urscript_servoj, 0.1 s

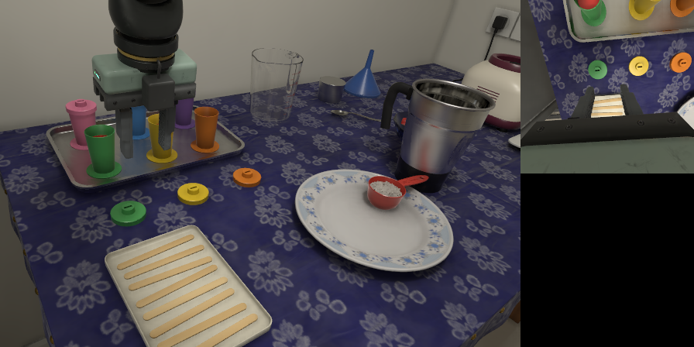R joints -13 39 -5 96 3 38 7, 609 90 131, 12 0 -99, 0 -100 0, 42. Torso joints 522. Base. Camera 162 261 400, 64 -54 -54, -58 -80 12
servoj([-0.2321, 0.6844, -0.0908, 1.6815, 0.0589, 0.6548, 0.1189])
rq_move(157)
set_torso([0.522])
set_base([0.000, 0.000, 0.0000])

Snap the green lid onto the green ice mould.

servoj([-0.2578, 0.7677, -0.0898, 1.6235, 0.0612, 0.6107, 0.1467])
